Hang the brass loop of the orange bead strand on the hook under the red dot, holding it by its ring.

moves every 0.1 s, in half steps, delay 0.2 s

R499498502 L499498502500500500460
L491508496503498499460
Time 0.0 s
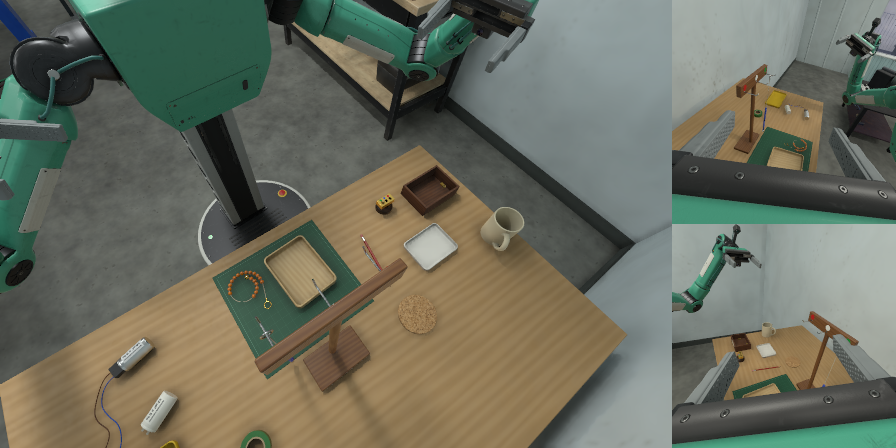C562 R417574308598516510515470406110e332653306 L545573364437526427424500565109e563634455

L478522486507496499460
L460538472512494497478
L446554459516492494500
L437562453518490495500
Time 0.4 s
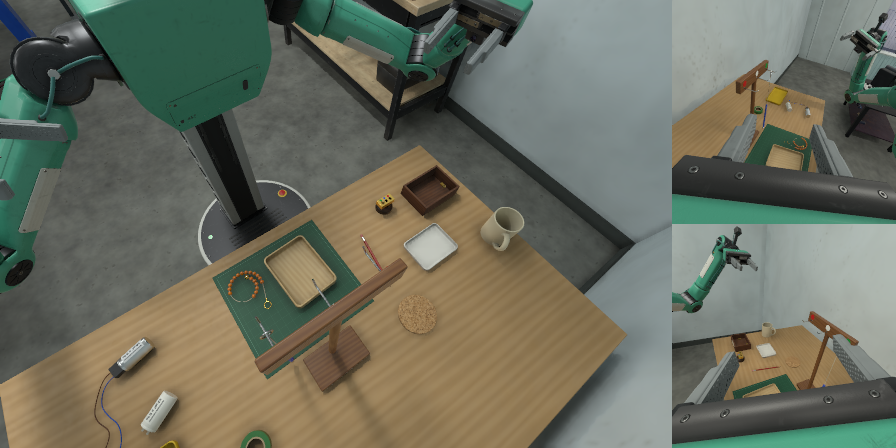C562 R417574308598516510515470406110e332652306 L539580359440533427422497563055e562635455

L436564451519488495500
L437564453519488495500
L437564453518488495500
L437566453518488495500e491512461
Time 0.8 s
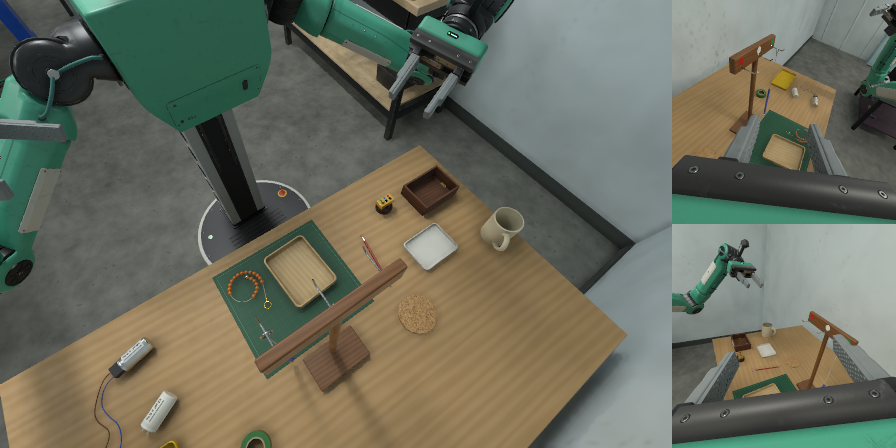C562 R417574308598516510515470406110e332652306 L526595347448545428417491555055e562636452

L439566454518486495500e489512456
L438566456518486495500e488510453
L440566457518488495500e487510449
L440566457516488494500e483512445
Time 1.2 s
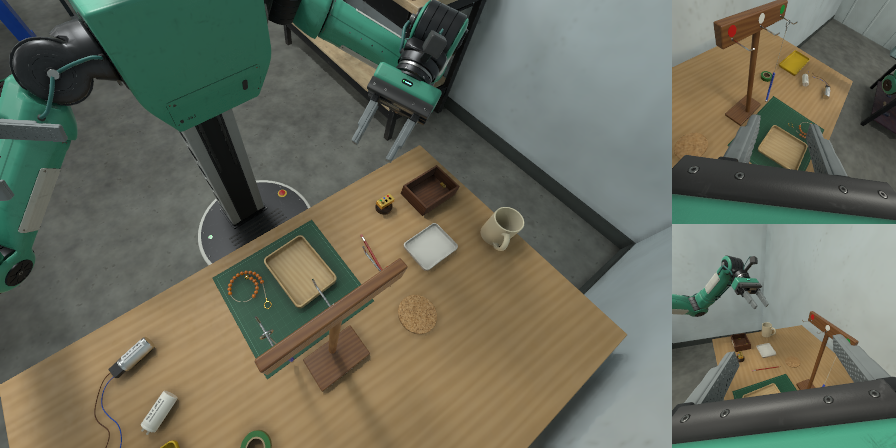C562 R417574308598516510515470406110e332652306 L512610336457557430411488545055e559638443

R498498504 L443568456516486494500
L442568458516484494500
L444570458516486494500
L444570458516486494500
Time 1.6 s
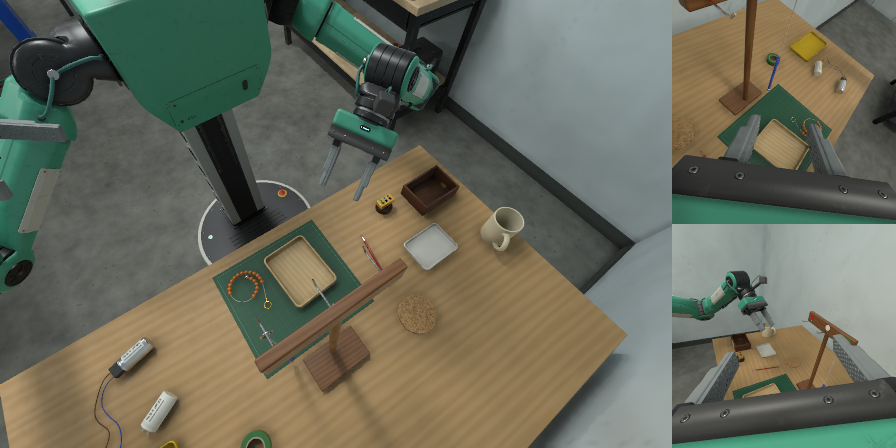C562 R417574308598516510515470406110e332653306 L499626326467567434407487533055e555641430

L446570459516484494500
L447572462516484494500
L447574462514486493500
L449574463514486493500
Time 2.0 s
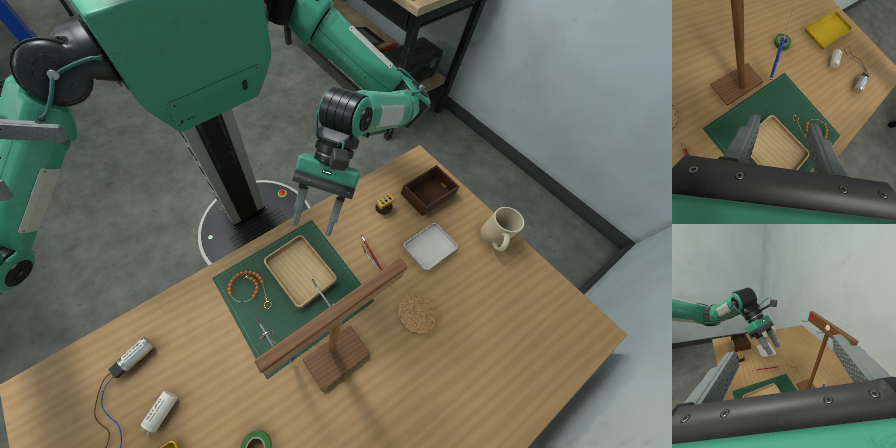C562 R417574308598516510515470406110e332653306 L487642316478577440403488521055e547645417

L450576463514484493500
L452576466514484493500
L453578467512484492500
L457580468512484492500
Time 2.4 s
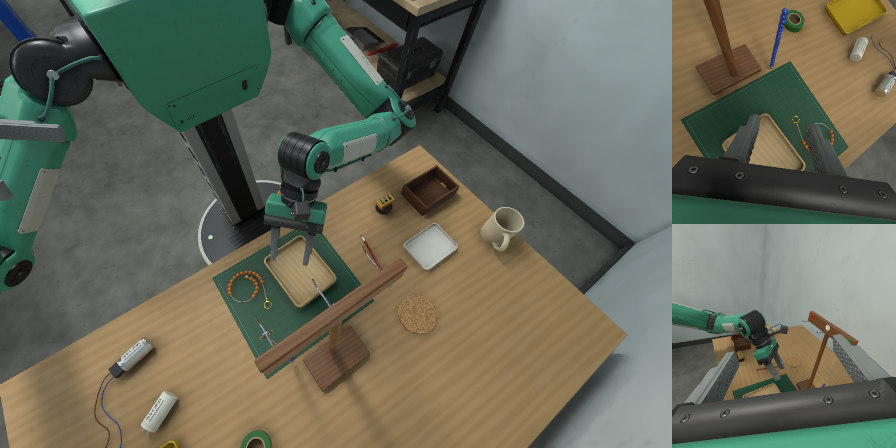C562 R417574308598516510515470406110e332652306 L476660307489584447401492508055e537649405

L458582471512484492500
L464580473511484494500
L470574478509484493500
L478562486507488494500e454520480
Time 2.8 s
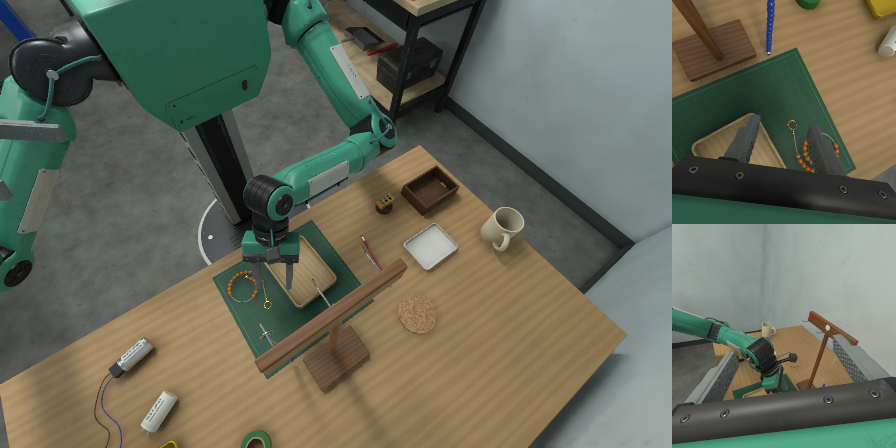C562 R417574308598516510515470406110e332652306 L468678300500589454400497495055e524653396

L483546493506492496500
L493526497503494497500
hold
L499500502
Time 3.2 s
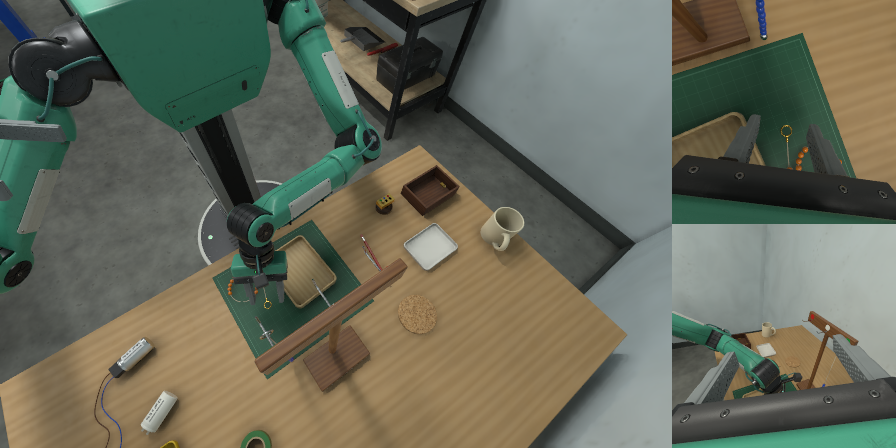C562 R417574308598516510515470406110e332652306 L465687298505591458401500489055e517656393

hold
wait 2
L500496504
hold
L500496504
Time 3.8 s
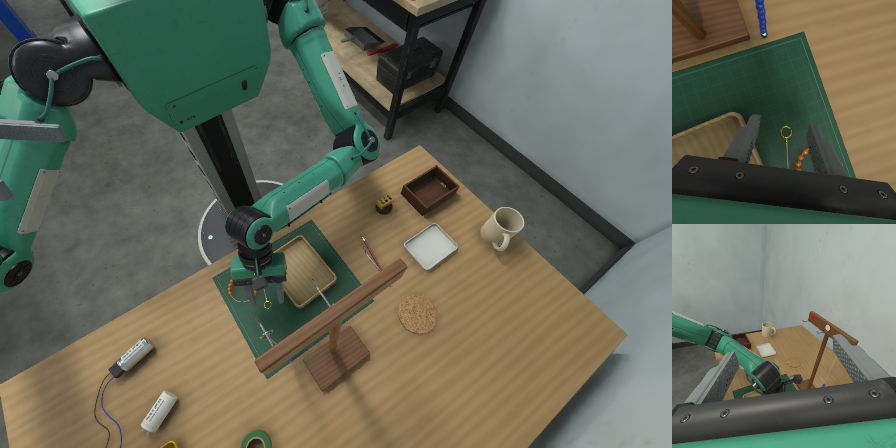C562 R417574308598516511515470406110e332652306 L464687298505590458401500489055e517656393

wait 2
L501502503500500500492
L495518502
L488538502
L488550502
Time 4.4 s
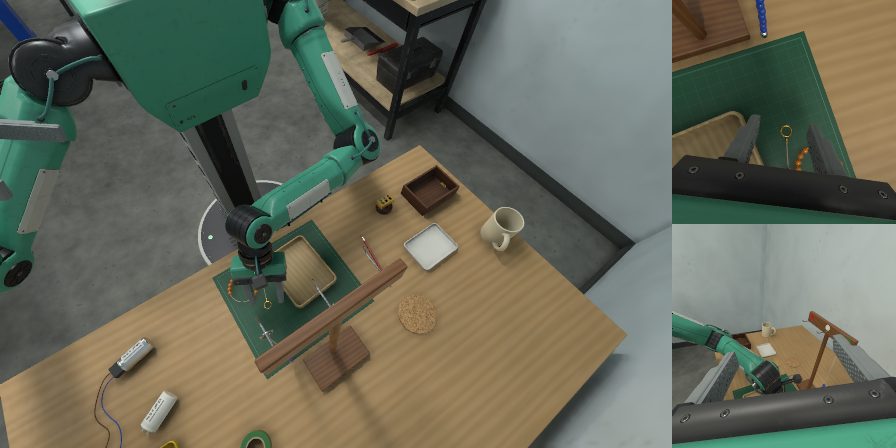C562 R417574308598516511515470406110e332652306 L464688298505590458401500489055e517657393

L492556503
L496548505
L498536504500502500492
L499524502
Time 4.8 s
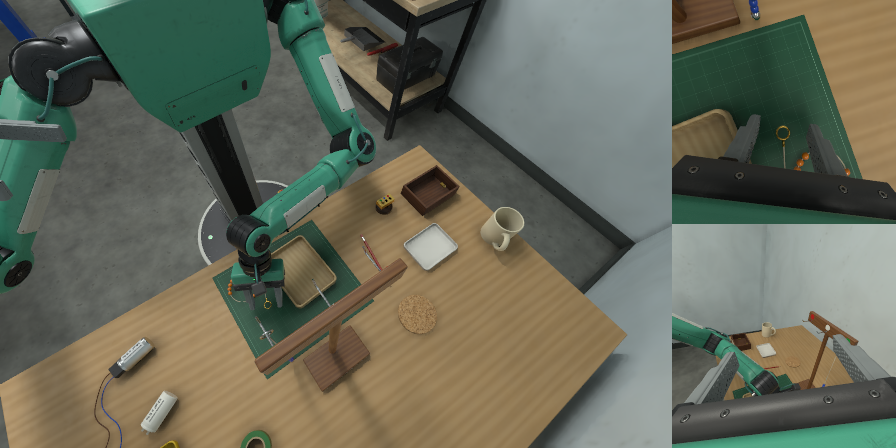C562 R417574308598516511515470406110e332652306 L462701298505591458401500489047e514661395

L501516503499500502492
L501506503
hold
hold
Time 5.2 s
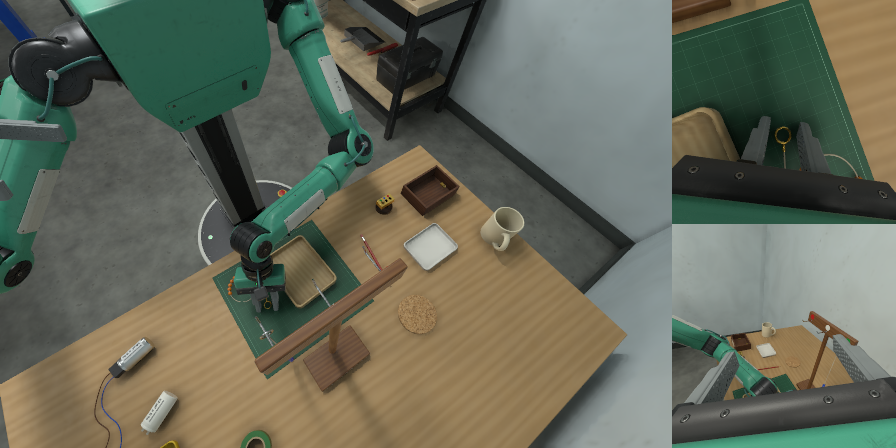C562 R417574308598516511515470406110e332652306 L462705298504590458401500490031e513662396

L501502503500500500492
hold
L497502503500500500492
hold
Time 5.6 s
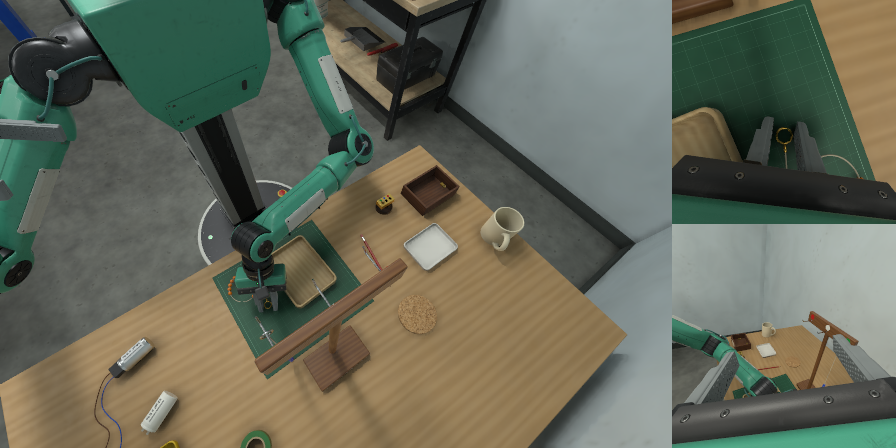C562 R417574308598516511515470406110e332652306 L462705298505590457401500489024e514662396

L497502501502500501492
hold
hold
L501502503
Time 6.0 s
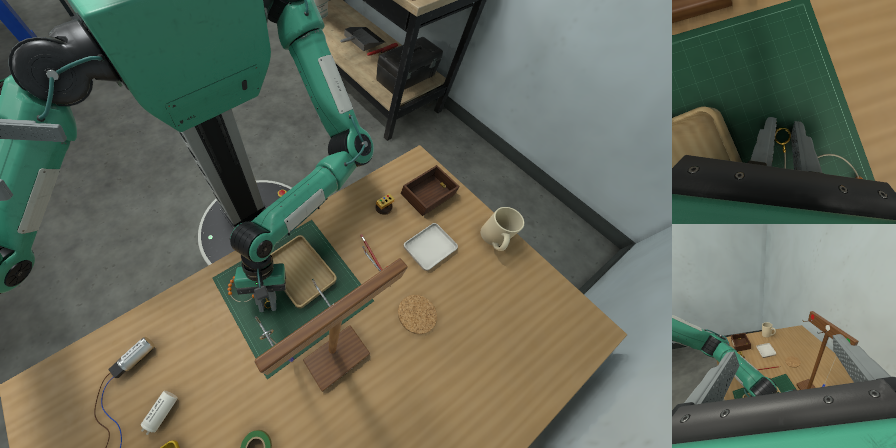C562 R417574308598516511515470406110e332652306 L462705298505591458401500489019e513662396

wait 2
L498488504498500499500
L497470507494498498500e512484492
L493440510491496496500e522466484
L487418516489494495500e520466480
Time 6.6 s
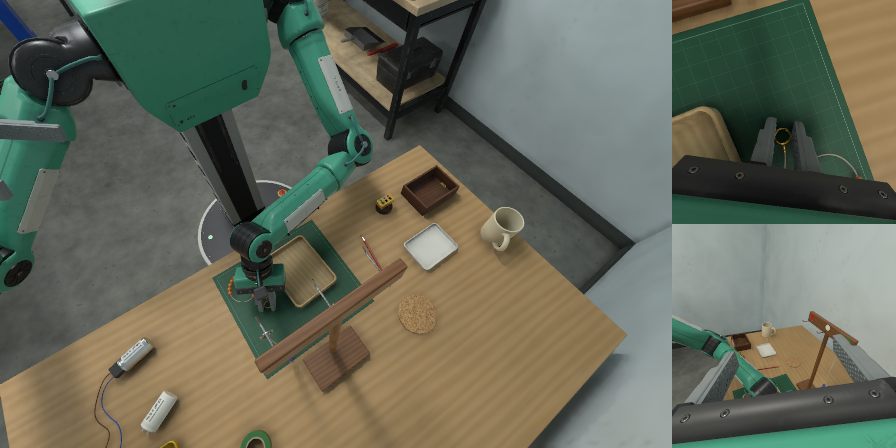C562 R417574308598516511515470406110e332652306 L461703298505590457401501489019e515661395

L480404520490494493500e518456473
L477400523488494493500e519446467
L474398526488494493500e519434462
L472398529488494493500e521414457
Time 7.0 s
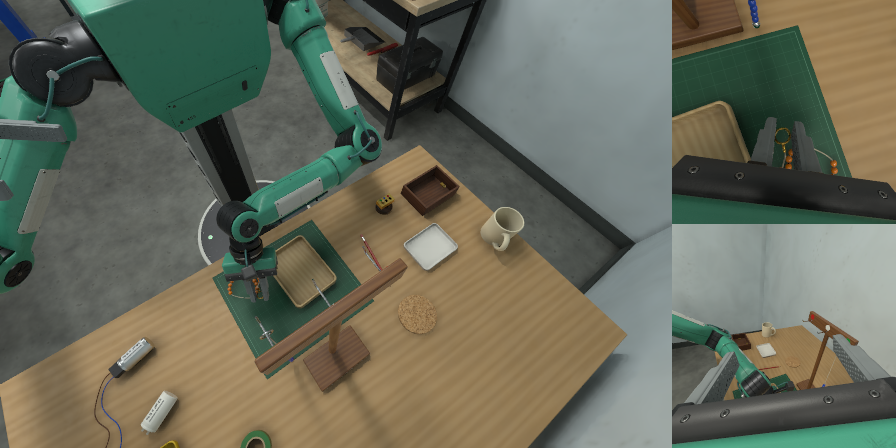C562 R417574308598516511515470406110e332652306 L458682302512585449401504484019e520651390

L473396527486494492500e520388450
L475398526487494494500e515374450
L480398522487494494500e506380457
L486398518488494493500e498386464
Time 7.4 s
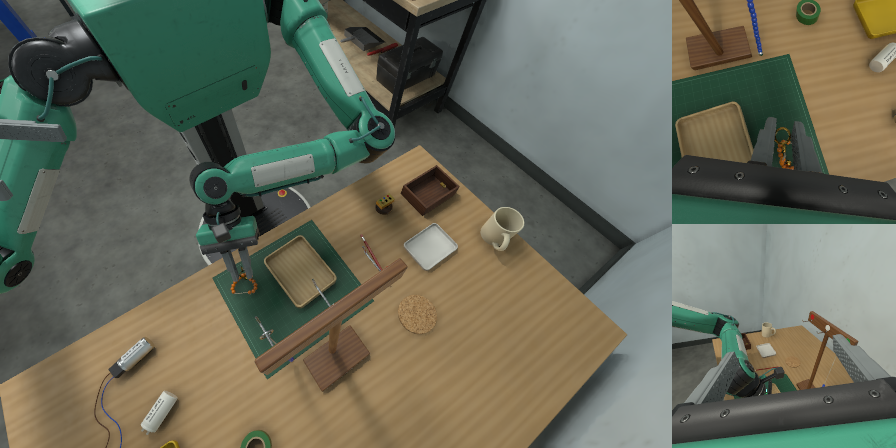C562 R417574308598516511515470406110e332652306 L452660308519578441403507479019e524628380

L490396513488494493500e493382471
L493398510487494494500e494382480
L497398507485494494500e492380488
Re501502498 L500398504485494494500e489398495
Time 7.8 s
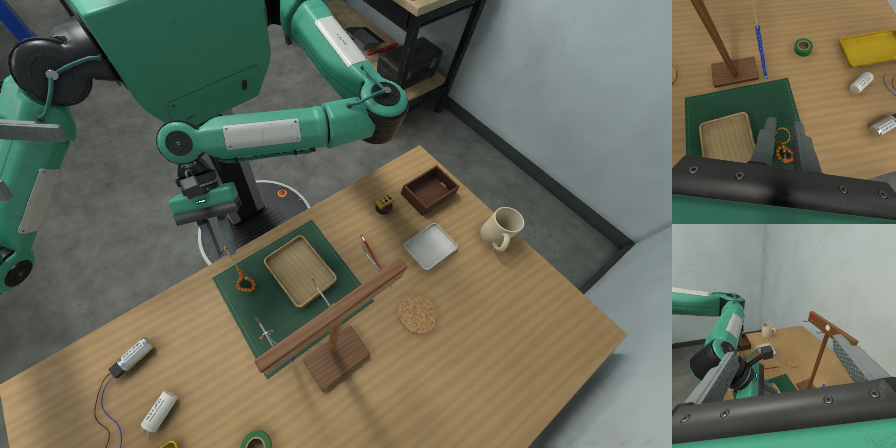C562 R417574308598516511515470406110e332652307 L450640310525572435404510474019e523602374

L507402503487494494500e494406504
L514410502487494494500e499412513
L523416501485494494500e502428516
L530428502486494492500
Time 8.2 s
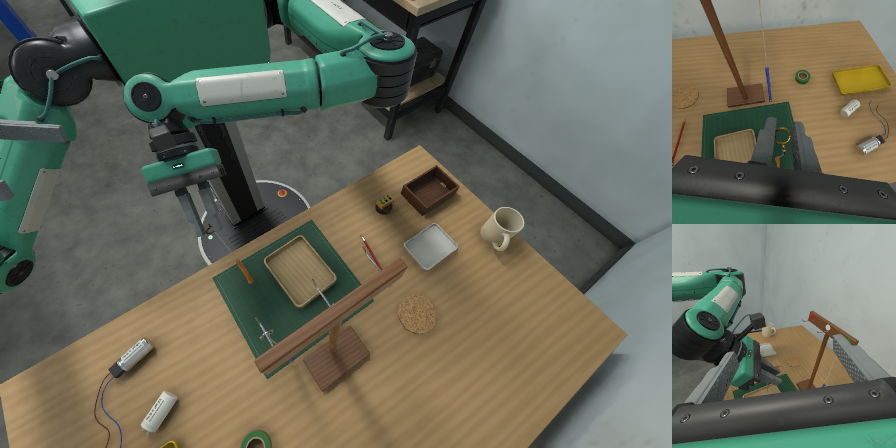C562 R417574308598516511515470406110e332652306 L450618310531564429406511469019e522580374

L539440500485494494500
L546454498485494494500
L556468496485494494500
L564478497485496494500
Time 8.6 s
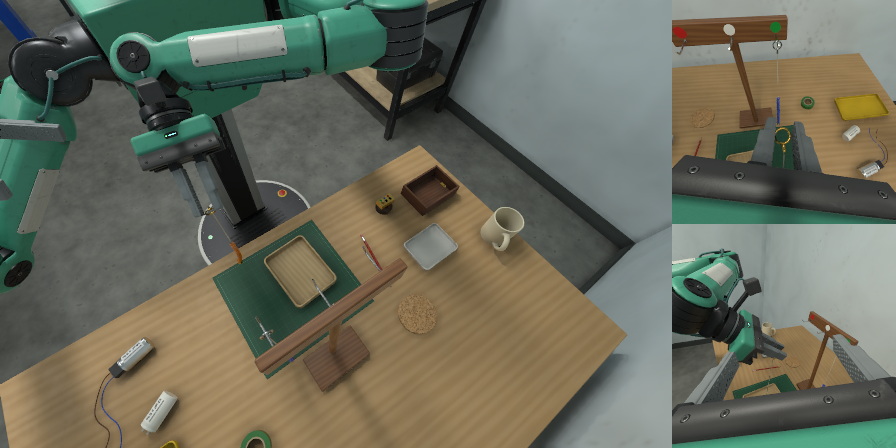C562 R417574308598516511515470406110e332652306 L459603309538553424408513462019e526572379

L573488497485496494500
L580494496485494494500
L585498495485494494500
L587498494485494494500
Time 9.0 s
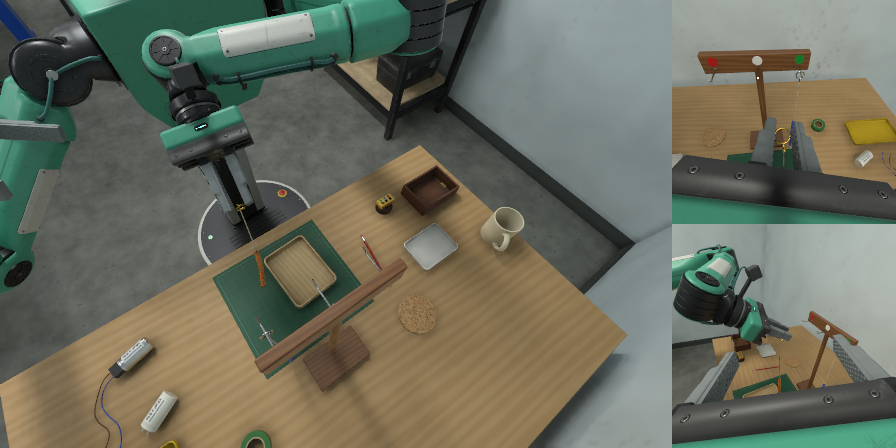C562 R417574308598516511515470406110e332652306 L475600308543542420410513458019e536572387

L585496495485496494500e545508548
L578496497485496494500e540510543
L568496499483496493500e532514536
L560498498483496493500e528512532
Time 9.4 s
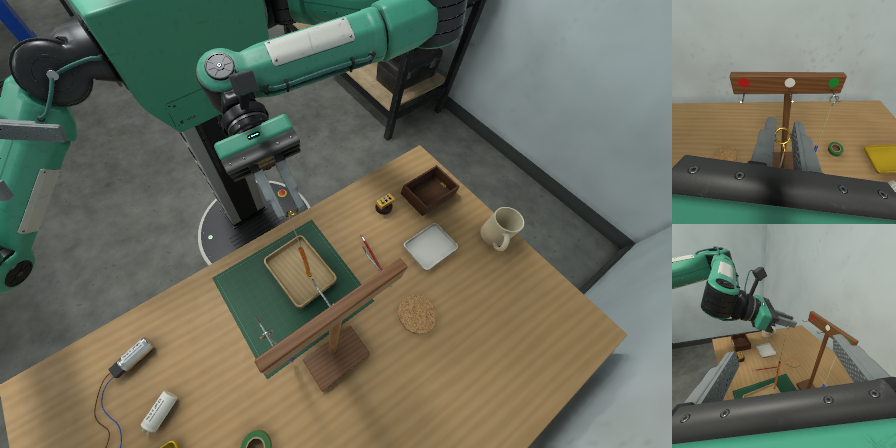C562 R417574308598516511515470406110e332652306 L494600306548531418413512453019e546574398

L551498498485496494500
L544498499487494494500
L534498502486496496500e513504516
L527498503486498496500e505490513
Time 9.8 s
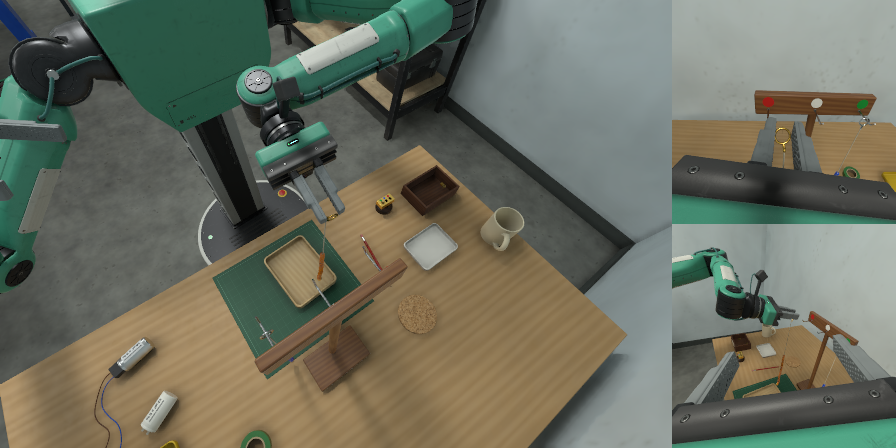C562 R417574308598516511515470406110e332653306 L505600305552519417415511449019e551577404

L518496503491498496500e500478509
L512498503e493476501
L506498502498498499500e496482500
L501498503
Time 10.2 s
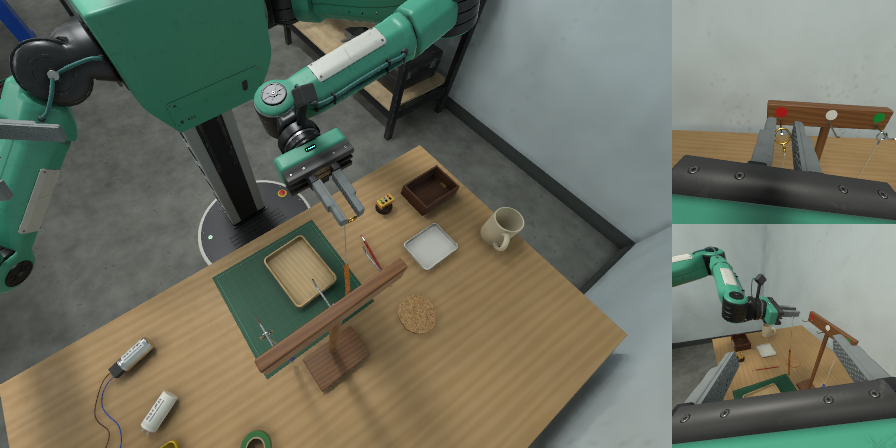C562 R417574308598516511515470406110e332652306 L510600305554512417416509447019e551573406

hold
hold
hold
hold
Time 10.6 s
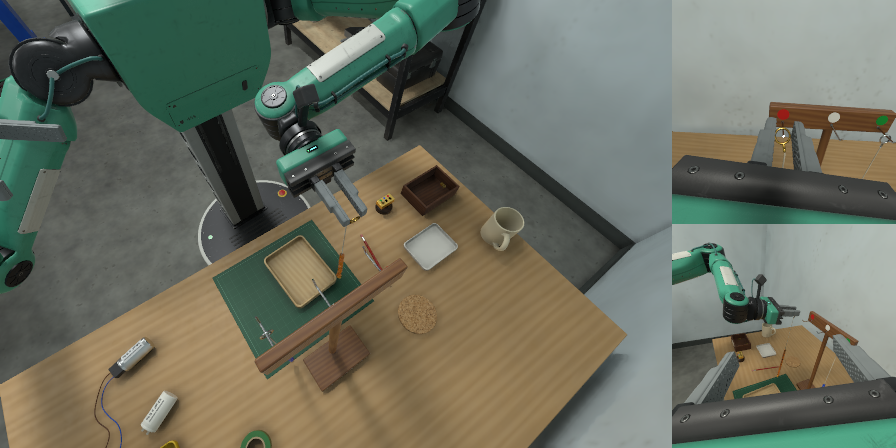C562 R417574308598516511515470406110e332653306 L510600305554512417416509446019e551572406

hold
hold
hold
hold
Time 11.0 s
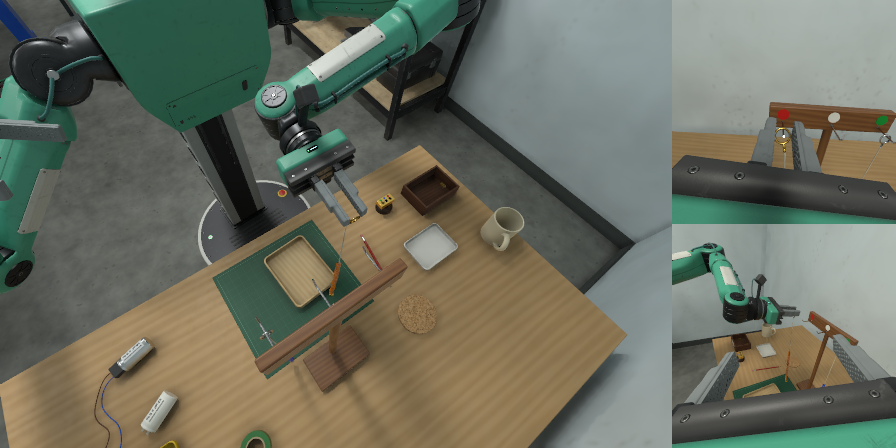C562 R417574308598516511515470406110e332653306 L510600305554512417416509446019e551572406

hold
hold
hold
hold
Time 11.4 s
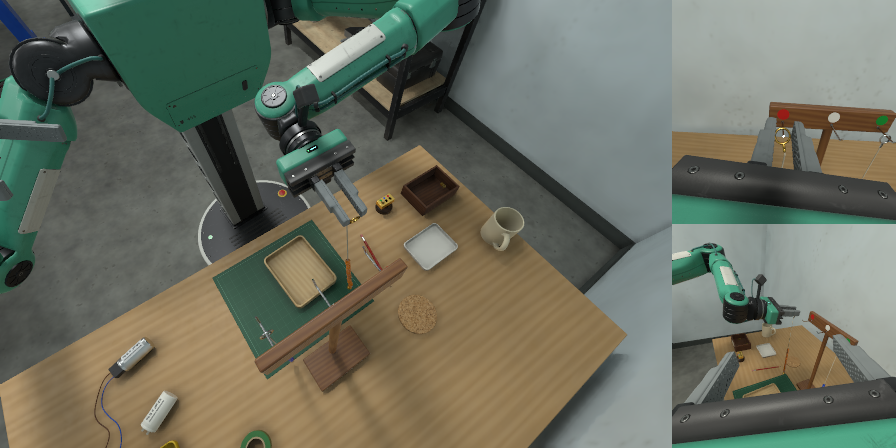C562 R417574308598516511515470406110e332653306 L510600305554512417416509446019e551572406

hold
hold
hold
hold
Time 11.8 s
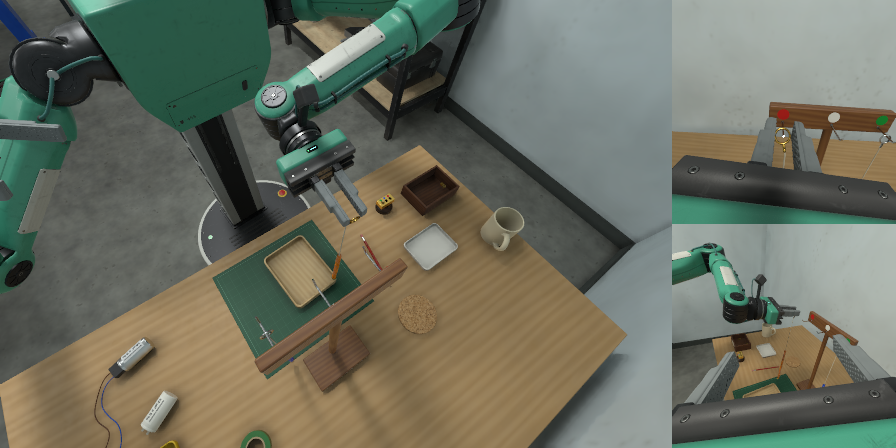C562 R417574308598516511515470406110e332653306 L510600305554512417416509446019e551572406

hold
hold
hold
hold
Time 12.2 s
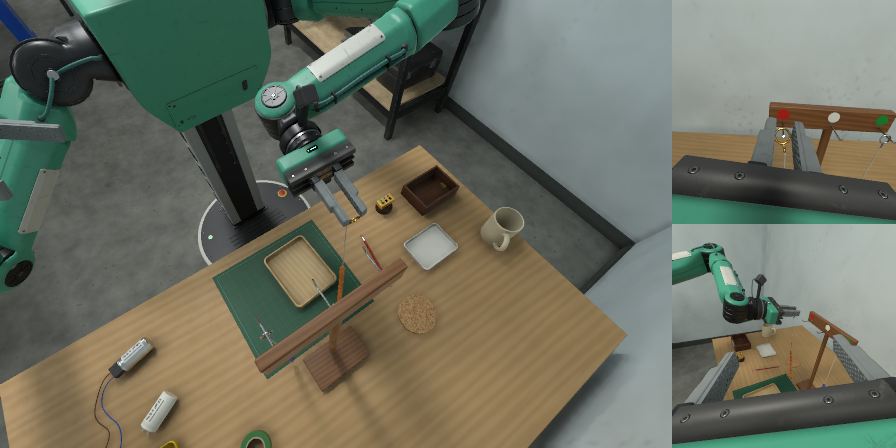C562 R417574308598516511515470406110e332653306 L510600305554512417416509446019e551572406

hold
hold
hold
hold
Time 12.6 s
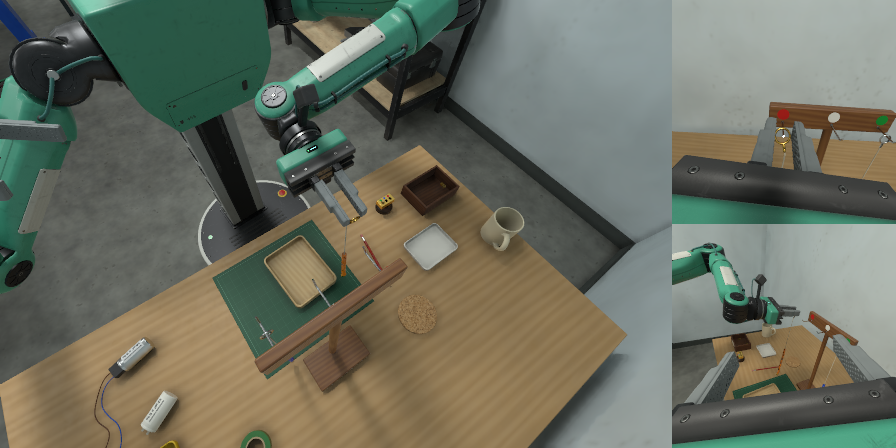C562 R417574308598516511515470406110e332653306 L510600305554512417416509446019e551572406

hold
hold
hold
hold
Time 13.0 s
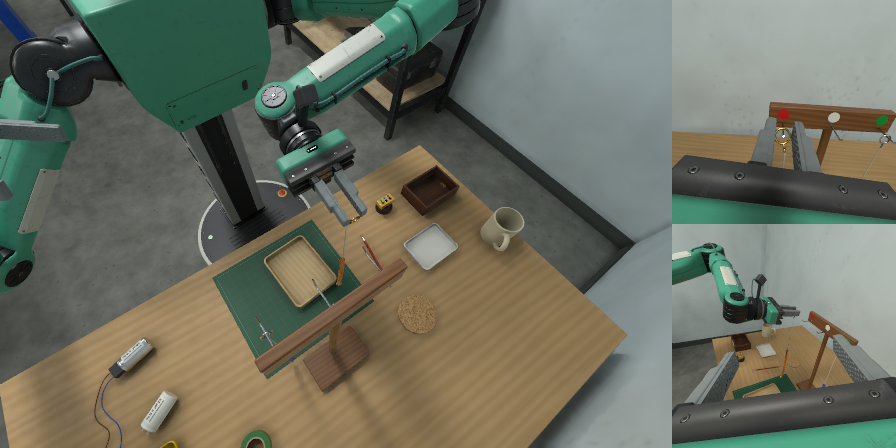C562 R417574308598516511515470406110e332653306 L510600305554512417416509446019e551572406

hold
hold
hold
hold
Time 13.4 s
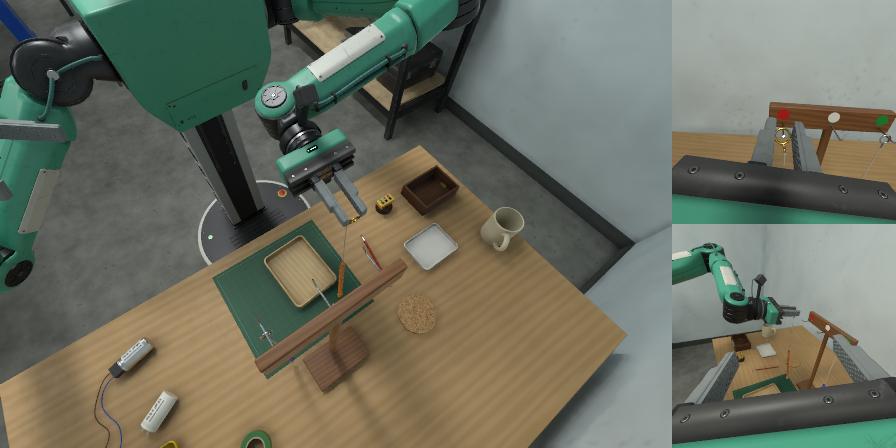C562 R417574308598516511515470406110e332653306 L510600305554512417416509446019e551572406

hold
hold
hold
hold
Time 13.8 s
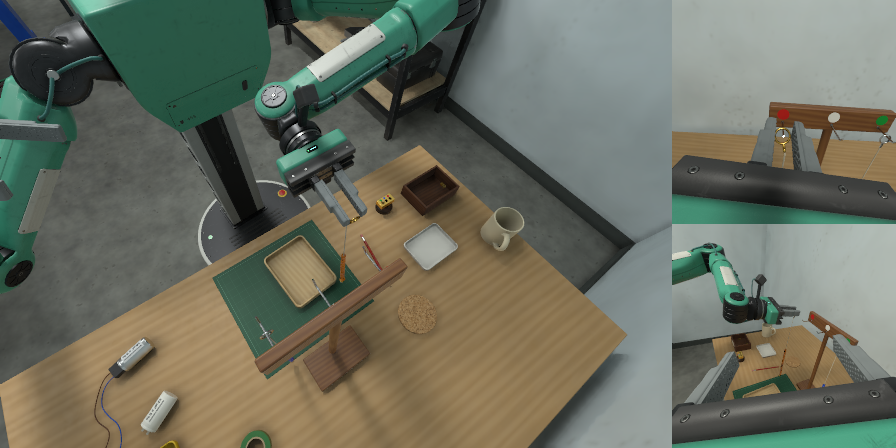C562 R417574308598516511515470406110e332653306 L510600305554512417416509446019e551572406

hold
hold
hold
hold
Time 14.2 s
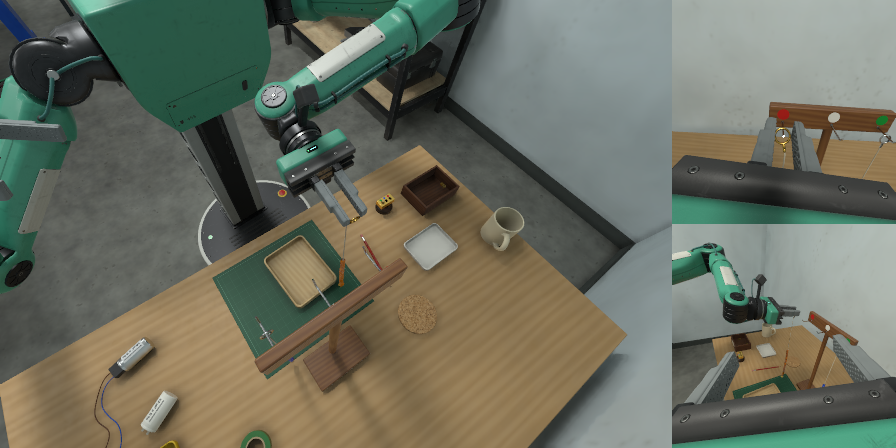C562 R417574308598516511515470406110e332653306 L510600305554512417416509446019e551572406

hold
hold
hold
L501498503
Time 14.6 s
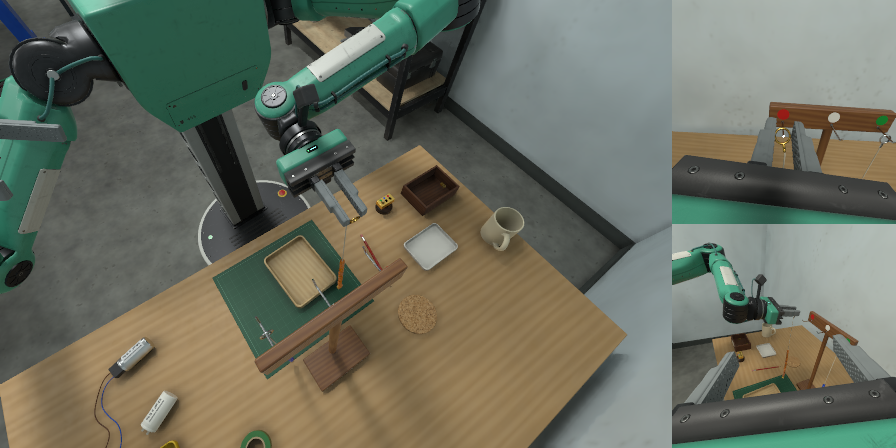C562 R417574308598516511515470406110e332653306 L510600305554512417416509446019e551572406

L502506496e497494497
L504512491e491488492
L506516485e489484491
L510520482e487482490
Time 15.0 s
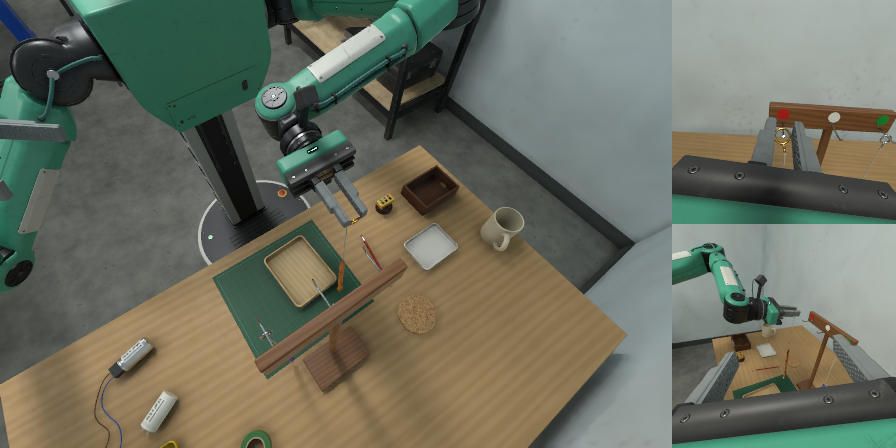C562 R417574308598516511515470406110e332653306 L510601304554512417416509446019e550570405

L512518483e489484491
L511514485e489486491
L513514486e489486491
L513514486e489486491
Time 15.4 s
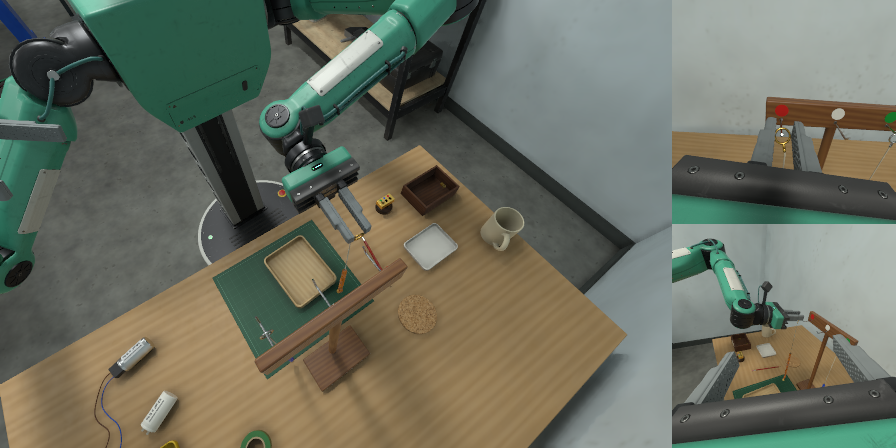C562 R417574308598516511515470406110e332652306 L512605299554512417416509446019e547566403

L513512486e489488491
L513512486e489490491
L512508488e491494492
L508504491e494500493
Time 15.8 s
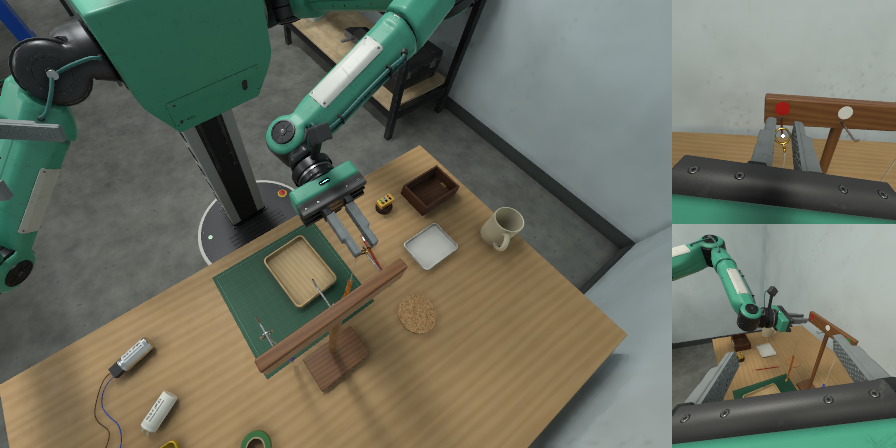C562 R417574308598516511515470406110e332653306 L515609295554512417416509446019e544563401

L505500498e497500497
hold
hold
hold
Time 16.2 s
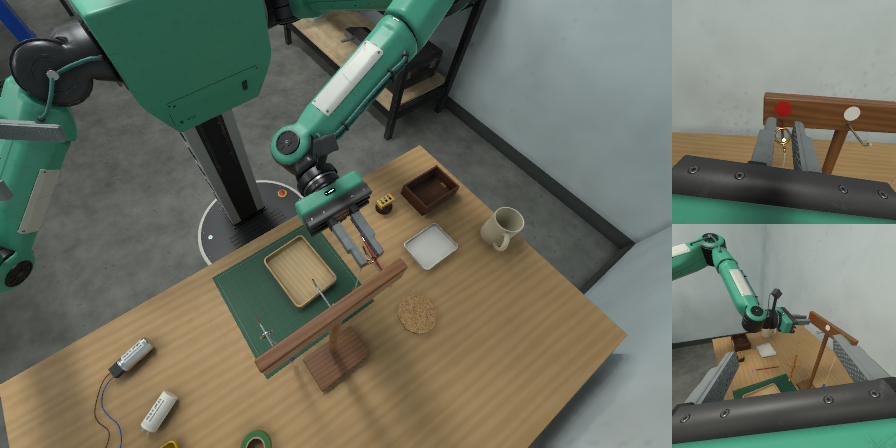C562 R417574308598516511515470406110e332652306 L517610293554512417416509446019e544563400

L499498502
hold
hold
hold
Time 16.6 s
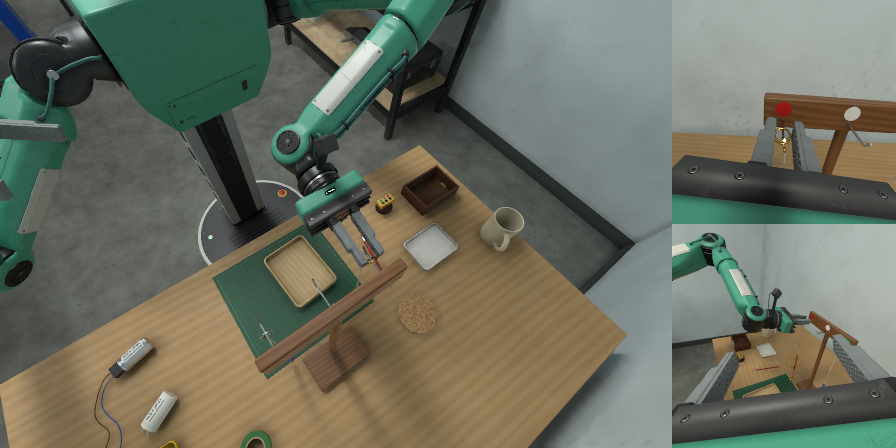C562 R417574308598516511515470406110e332652306 L517610293554512417416509446019e544563400

hold
hold
hold
hold
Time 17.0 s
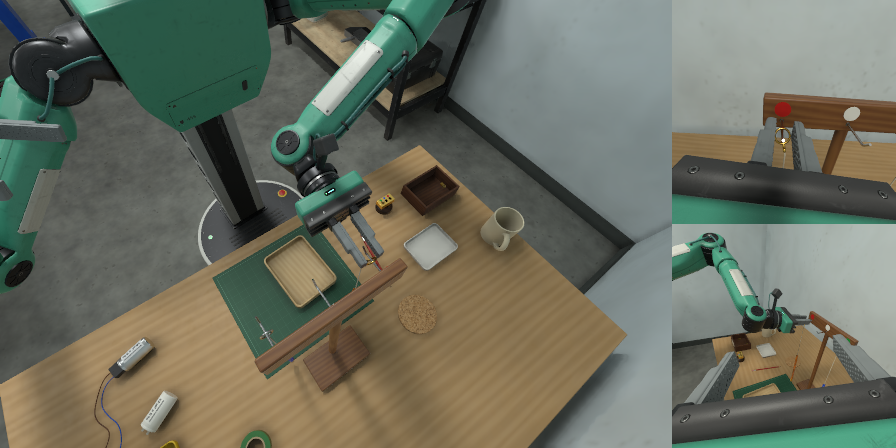C562 R417574308598516511515470406110e332653306 L517610293554512417416509446019e544563400

L500498504500500500526
hold
hold
L501498503
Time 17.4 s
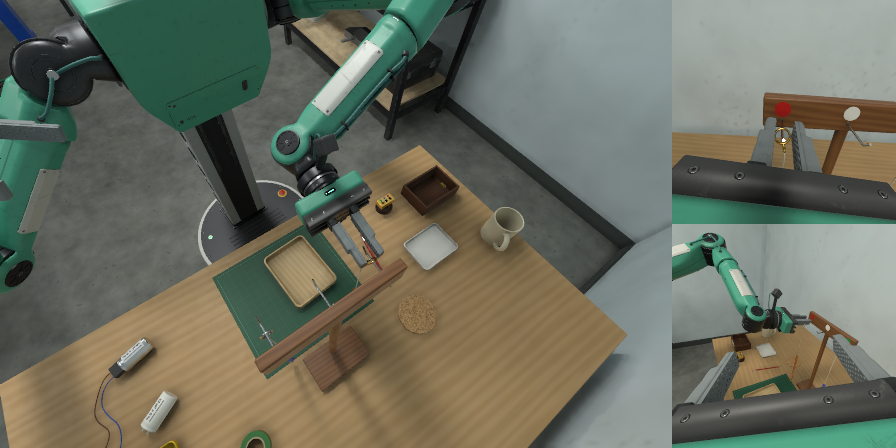C562 R417574308598516511515470406110e332653306 L517610293554512417416509446039e544563400

hold
L496490509
L489480519
L483468530
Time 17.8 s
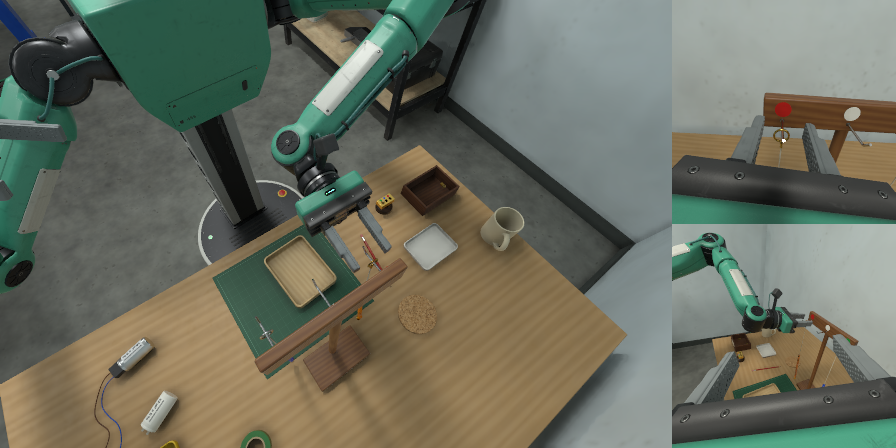C562 R417574308598516511515470406110e332653306 L517610293554512417416509446045e544562400

L474460539e498472514
L469456547e495466517
L466458553e495468517
L463460556e495470517
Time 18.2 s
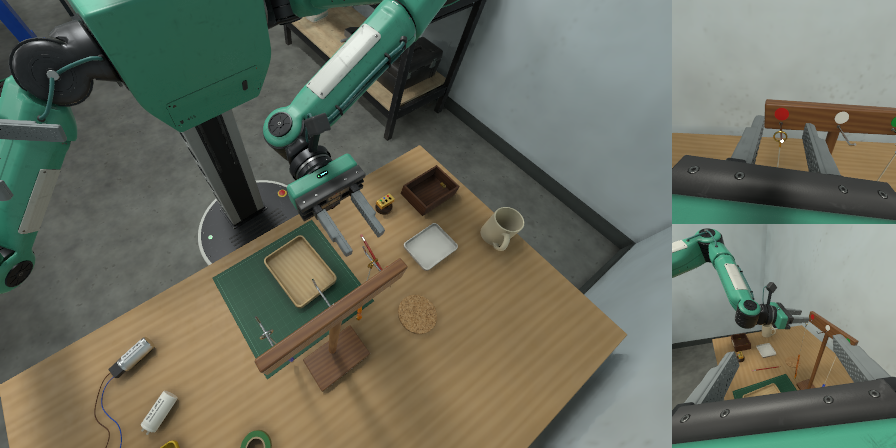C562 R417574308598516511515470406110e332653306 L511602301554512417416509447045e543556404

L462462558e494472515
L467470551e495478511
L474478541e493482506
L485488524
